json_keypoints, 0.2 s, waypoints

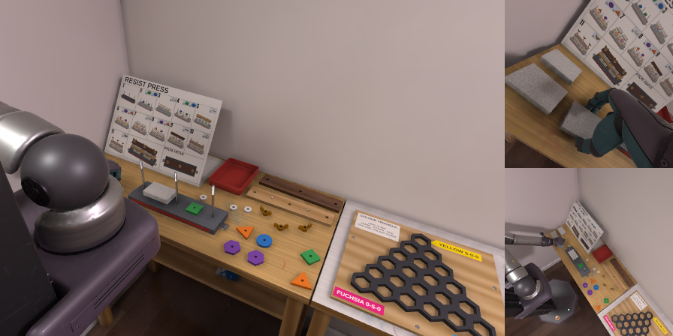R 388 330 20, 1 0 -100, 100 6 1, 52, tips 15 13 124, 23 80 125, 7 79 125, -10 40 61, -21 39 55. Base. Camera -204 -398 700, 77 30 -56, 41 -91 8
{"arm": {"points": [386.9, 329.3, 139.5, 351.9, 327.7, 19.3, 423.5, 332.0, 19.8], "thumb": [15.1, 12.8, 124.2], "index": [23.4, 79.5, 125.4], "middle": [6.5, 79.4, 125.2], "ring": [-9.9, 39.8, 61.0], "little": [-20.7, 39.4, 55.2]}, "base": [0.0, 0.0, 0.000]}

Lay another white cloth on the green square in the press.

{"arm": {"points": [387.6, 329.3, 144.4, 360.1, 328.2, 24.2, 416.7, 331.5, 24.6], "thumb": [15.3, 23.5, 123.2], "index": [22.9, 74.2, 125.0], "middle": [6.5, 73.4, 124.2], "ring": [-9.9, 39.8, 59.4], "little": [-20.8, 39.6, 53.7]}, "base": [-0.1, 0.1, 0.000]}
